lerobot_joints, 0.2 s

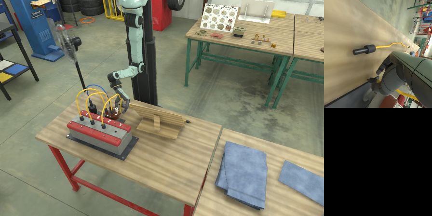R joints 22 -3 116 35 -87 -139, 549 -70 36, 77 -19 -61, -11 90 -42, 18, tips 20 30 148, 20 82 150, 8 53 89, -14 48 79. Torso joints 669. Base. Camera 1749 381 1186, -73 -8 -67, -9 100 -2
{"j1.pos": 22.2, "j2.pos": -3.4, "j3.pos": 115.6, "j4.pos": 34.9, "j5.pos": -87.1, "j6.pos": -139.0, "grip.pos": 16, "thumb_x.pos": 19.9, "thumb_y.pos": 30.3, "thumb_z.pos": 148.5, "index_x.pos": 20.4, "index_y.pos": 82.3, "index_z.pos": 149.7, "middle_x.pos": 8.2, "middle_y.pos": 52.7, "middle_z.pos": 89.1, "ring_x.pos": -13.6, "ring_y.pos": 48.5, "ring_z.pos": 79.3, "t1.pos": 669.0, "forward.pos": 0.0, "left.pos": 0.0, "turn_left.pos": 0.0}

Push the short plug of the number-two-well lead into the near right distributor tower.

{"j1.pos": 21.7, "j2.pos": -2.3, "j3.pos": 113.0, "j4.pos": 34.4, "j5.pos": -85.6, "j6.pos": -139.5, "grip.pos": 16, "thumb_x.pos": 19.8, "thumb_y.pos": 30.0, "thumb_z.pos": 148.5, "index_x.pos": 20.1, "index_y.pos": 82.8, "index_z.pos": 149.7, "middle_x.pos": 7.4, "middle_y.pos": 53.0, "middle_z.pos": 89.2, "ring_x.pos": -13.6, "ring_y.pos": 48.6, "ring_z.pos": 79.0, "t1.pos": 669.0, "forward.pos": 0.0, "left.pos": 0.0, "turn_left.pos": 0.0}
